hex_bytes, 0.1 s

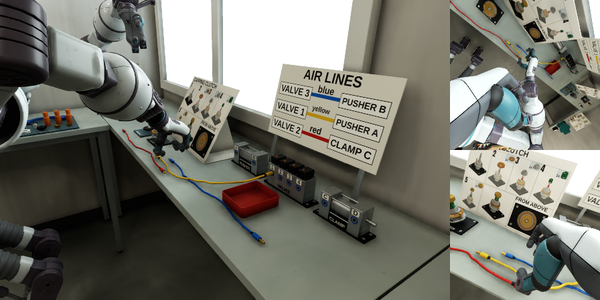R -189 400 979, -18 95 24, 82 1 57, 36, tips 23 19 140, 23 97 142, 8 54 93. L -282 -1 1044, 33 -3 -94, 0 -100 3, 25, tips 21 -35 153, 30 -81 155, 6 -81 155. Camera 1320, 0 37 93, 100 0 0

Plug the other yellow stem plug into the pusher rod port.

85A7D28738327F474AB258008008008008008008008008008008007FF800800800CA0800800800800800800800800800
